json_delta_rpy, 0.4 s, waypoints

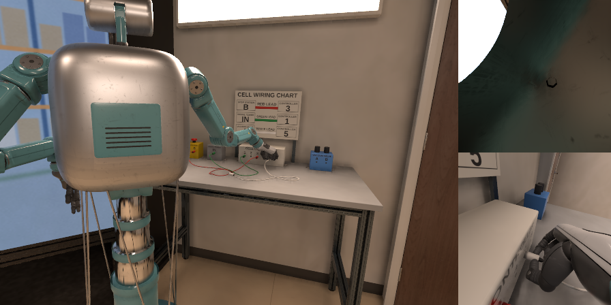R 321 -789 889, 36 -36 -86, -70 -71 0, 1, tips 15 35 105, 18 58 107, 7 46 62. L 93 196 843, -63 -8 -77, -78 7 63, 96, tips 15 12 123, 21 -106 124, 4 -106 125. Base. Camera -901 22 1228, 90 -40 -20, -40 -92 3

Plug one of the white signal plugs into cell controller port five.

{"right": {"position": {"x": -1.5, "y": 2.0, "z": -0.7}, "rotation": {"roll": -0.2, "pitch": -0.1, "yaw": 0.4}, "grip": 0.00, "thumb": {"thumb_x": 5.2, "thumb_y": 18.7, "thumb_z": -11.8}, "index": {"index_x": 4.2, "index_y": -19.1, "index_z": -13.0}, "middle": {"middle_x": 0.0, "middle_y": 0.1, "middle_z": 0.1}}, "left": {"position": {"x": 1.1, "y": -0.7, "z": 0.0}, "rotation": {"roll": 0.1, "pitch": 0.1, "yaw": 0.0}}, "base": {"forward": 0.3, "left": -0.2, "turn_left": 0.1}}
